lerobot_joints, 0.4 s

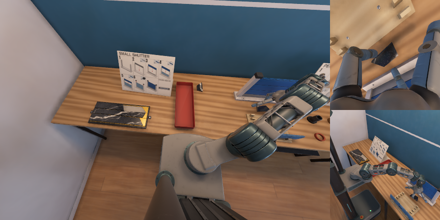R joints 68 -20 67 47 0 66 -57, 472 -555 820, 0 0 -100, 99 14 0, 60, tips 0 -40 158, 124 0 138, 0 39 157, -124 0 138. Torso joints 582. Base. Head 6 63. Camera 3 169 1533, 45 4 -89, 10 -100 0
{"j1.pos": 68.4, "j2.pos": -19.6, "j3.pos": 66.9, "j4.pos": 46.7, "j5.pos": -0.2, "j6.pos": 66.4, "j7.pos": -56.6, "grip.pos": 37, "thumb_x.pos": 0.0, "thumb_y.pos": -39.7, "thumb_z.pos": 157.6, "index_x.pos": 123.8, "index_y.pos": 0.0, "index_z.pos": 138.3, "middle_x.pos": 0.0, "middle_y.pos": 39.4, "middle_z.pos": 157.3, "ring_x.pos": -124.0, "ring_y.pos": 0.0, "ring_z.pos": 138.2, "t1.pos": 581.6, "forward.pos": 0.0, "left.pos": 0.0, "turn_left.pos": 0.0, "pan.pos": 5.6, "tilt.pos": 63.0}

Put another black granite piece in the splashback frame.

{"j1.pos": 67.3, "j2.pos": -18.5, "j3.pos": 69.5, "j4.pos": 44.8, "j5.pos": -0.1, "j6.pos": 65.6, "j7.pos": -56.6, "grip.pos": 37, "thumb_x.pos": 0.0, "thumb_y.pos": -40.0, "thumb_z.pos": 157.5, "index_x.pos": 124.0, "index_y.pos": 0.0, "index_z.pos": 138.1, "middle_x.pos": 0.0, "middle_y.pos": 38.9, "middle_z.pos": 157.3, "ring_x.pos": -124.2, "ring_y.pos": 0.0, "ring_z.pos": 138.5, "t1.pos": 581.5, "forward.pos": -0.1, "left.pos": 0.0, "turn_left.pos": 0.0, "pan.pos": 5.5, "tilt.pos": 63.0}
